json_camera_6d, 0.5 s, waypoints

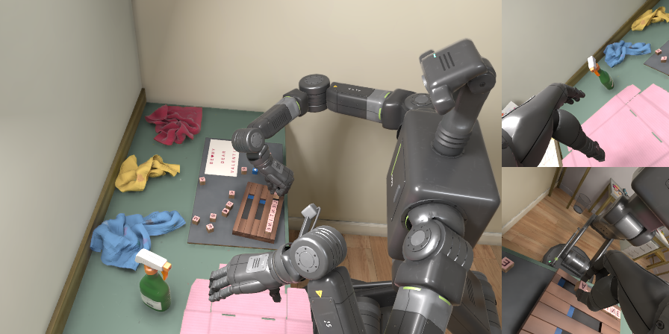R 82 77 1285, -8 71 70, 97 20 -10, 5, tips 16 32 124, 16 60 126, 7 45 63, -10 42 56, -22 42 51. L -7 239 812, -8 71 70, 97 21 -10, 96, tips 15 12 123, 21 -106 124, 4 -106 125, -13 -107 122, -28 -104 102. Base. Camera 1014, 8 -71 -70
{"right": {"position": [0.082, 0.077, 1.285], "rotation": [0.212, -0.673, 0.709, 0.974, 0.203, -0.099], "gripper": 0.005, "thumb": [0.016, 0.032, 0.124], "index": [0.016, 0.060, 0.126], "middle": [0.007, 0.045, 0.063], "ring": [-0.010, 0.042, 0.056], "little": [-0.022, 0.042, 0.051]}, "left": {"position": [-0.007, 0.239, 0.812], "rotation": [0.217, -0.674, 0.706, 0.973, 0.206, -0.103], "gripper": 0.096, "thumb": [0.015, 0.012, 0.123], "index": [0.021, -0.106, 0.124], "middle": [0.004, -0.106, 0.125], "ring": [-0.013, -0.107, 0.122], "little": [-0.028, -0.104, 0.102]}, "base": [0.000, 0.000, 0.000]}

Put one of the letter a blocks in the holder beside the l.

{"right": {"position": [0.081, 0.082, 1.290], "rotation": [0.233, -0.665, 0.710, 0.971, 0.201, -0.130], "gripper": 0.000, "thumb": [0.017, 0.044, 0.120], "index": [0.018, 0.047, 0.121], "middle": [0.007, 0.045, 0.063], "ring": [-0.010, 0.043, 0.056], "little": [-0.021, 0.042, 0.050]}, "left": {"position": [-0.007, 0.240, 0.812], "rotation": [0.217, -0.673, 0.707, 0.973, 0.207, -0.102], "gripper": 0.096, "thumb": [0.015, 0.012, 0.123], "index": [0.021, -0.106, 0.124], "middle": [0.004, -0.106, 0.125], "ring": [-0.013, -0.107, 0.122], "little": [-0.028, -0.104, 0.102]}, "base": [0.000, 0.000, 0.000]}
